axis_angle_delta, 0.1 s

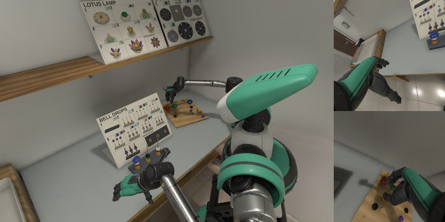R 545 -525 125, 1 1 -100, 72 -69 0, 26, tips 15 26 124, 24 67 125, 6 68 125, -10 40 66, -22 39 60. L 415 299 231, -1 0 -100, -100 0 1, 96, tips 15 12 123, 21 -106 124, 4 -106 125, -13 -107 122, -28 -104 102. Base. Camera 180 654 883, 26 -78 -56, -95 -31 0

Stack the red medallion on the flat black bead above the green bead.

right position: 3.0 -3.5 -2.3; rotation: -0.31 -0.18 -0.93 1.5; thumb: 0.0 0.0 0.0; ring: 0.0 0.0 -0.1; little: 0.0 0.0 0.0
left position: 0.0 0.0 0.0
